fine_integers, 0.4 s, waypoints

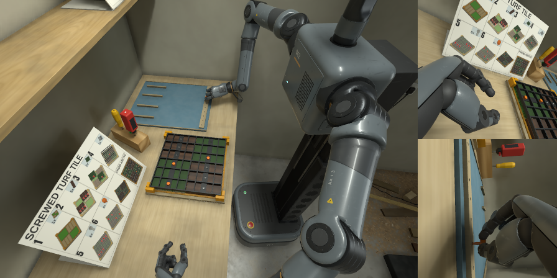R 408 -448 902, 62 -49 -62, 76 58 31, 0, tips 16 36 123, 24 57 124, 6 45 63, -14 43 56. L 543 404 1009, -16 -90 -41, -98 10 18, 11, tips 17 -27 123, 25 -65 125, 6 -44 75, -13 -40 67. Base. Camera 448 561 1726, -3 -63 -77, -100 5 0
40823,-44769,90187,11386,19265,-1445,0,1602,3648,12279,2437,5661,12398,560,4472,6309,-1357,4288,5600,54282,40371,100884,14784,-14523,7596,1097,1676,-2719,12330,2517,-6532,12489,560,-4400,7465,-1312,-4046,6674,0,0,0

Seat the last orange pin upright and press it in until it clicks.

40820,-44749,89949,11387,19260,-1447,0,1940,4608,11979,2341,4756,12054,560,4474,6300,-1346,4292,5592,54297,40375,100872,14786,-14523,7596,1092,1625,-2643,12310,2534,-6578,12476,560,-4400,7394,-1314,-4046,6684,-2,0,0
